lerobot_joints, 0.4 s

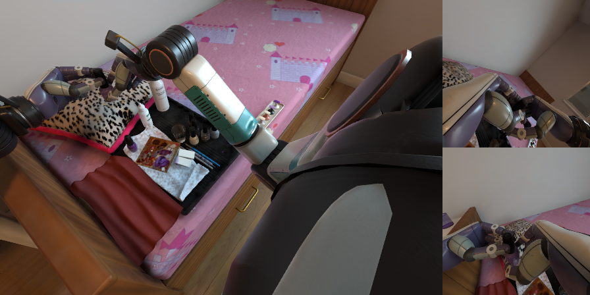R joints 20 22 4 122 29 -76 62, 575 -220 292, 40 62 -67, 84 -54 -1, 20, tips 15 20 122, 15 75 123, 6 36 87, -8 31 78, -18 32 70. L joints 66 10 -67 65 137 -36 3, 581 -210 328, -51 -86 -10, -86 51 0, 14, tips 15 -34 121, 22 -62 123, 5 -63 123, -8 -29 64, -17 -31 56. Torso joints 298. Camera 117 -58 615, 36 -47 -81, -79 -61 0
{"right_j1.pos": 20.3, "right_j2.pos": 22.0, "right_j3.pos": 3.9, "right_j4.pos": 122.1, "right_j5.pos": 29.0, "right_j6.pos": -76.4, "right_j7.pos": 61.6, "right_grip.pos": 22, "right_thumb_x.pos": 15.4, "right_thumb_y.pos": 20.5, "right_thumb_z.pos": 121.7, "right_index_x.pos": 15.1, "right_index_y.pos": 74.6, "right_index_z.pos": 123.3, "right_middle_x.pos": 6.4, "right_middle_y.pos": 36.4, "right_middle_z.pos": 86.6, "right_ring_x.pos": -8.4, "right_ring_y.pos": 31.0, "right_ring_z.pos": 78.2, "right_little_x.pos": -17.9, "right_little_y.pos": 32.0, "right_little_z.pos": 70.0, "left_j1.pos": 66.4, "left_j2.pos": 10.0, "left_j3.pos": -67.2, "left_j4.pos": 64.5, "left_j5.pos": 137.0, "left_j6.pos": -35.7, "left_j7.pos": 3.5, "left_grip.pos": 15, "left_thumb_x.pos": 15.0, "left_thumb_y.pos": -33.9, "left_thumb_z.pos": 121.3, "left_index_x.pos": 21.6, "left_index_y.pos": -62.1, "left_index_z.pos": 122.7, "left_middle_x.pos": 5.1, "left_middle_y.pos": -63.0, "left_middle_z.pos": 122.6, "left_ring_x.pos": -7.8, "left_ring_y.pos": -29.0, "left_ring_z.pos": 63.9, "left_little_x.pos": -16.8, "left_little_y.pos": -31.4, "left_little_z.pos": 56.1, "t1.pos": 298.1}

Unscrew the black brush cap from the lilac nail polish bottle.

{"right_j1.pos": 20.4, "right_j2.pos": 26.3, "right_j3.pos": 7.3, "right_j4.pos": 114.4, "right_j5.pos": 50.6, "right_j6.pos": -70.0, "right_j7.pos": 47.8, "right_grip.pos": 21, "right_thumb_x.pos": 15.5, "right_thumb_y.pos": 19.9, "right_thumb_z.pos": 121.8, "right_index_x.pos": 15.4, "right_index_y.pos": 74.6, "right_index_z.pos": 123.3, "right_middle_x.pos": 6.4, "right_middle_y.pos": 36.4, "right_middle_z.pos": 87.0, "right_ring_x.pos": -8.7, "right_ring_y.pos": 30.8, "right_ring_z.pos": 76.8, "right_little_x.pos": -17.7, "right_little_y.pos": 32.2, "right_little_z.pos": 70.8, "left_j1.pos": 66.4, "left_j2.pos": 10.0, "left_j3.pos": -67.2, "left_j4.pos": 64.5, "left_j5.pos": 137.0, "left_j6.pos": -35.7, "left_j7.pos": 3.5, "left_grip.pos": 0, "left_thumb_x.pos": 21.4, "left_thumb_y.pos": -76.9, "left_thumb_z.pos": 92.3, "left_index_x.pos": 19.7, "left_index_y.pos": -34.9, "left_index_z.pos": 111.7, "left_middle_x.pos": 4.7, "left_middle_y.pos": -38.1, "left_middle_z.pos": 109.5, "left_ring_x.pos": -8.0, "left_ring_y.pos": -29.3, "left_ring_z.pos": 62.3, "left_little_x.pos": -16.2, "left_little_y.pos": -31.4, "left_little_z.pos": 56.9, "t1.pos": 298.1}
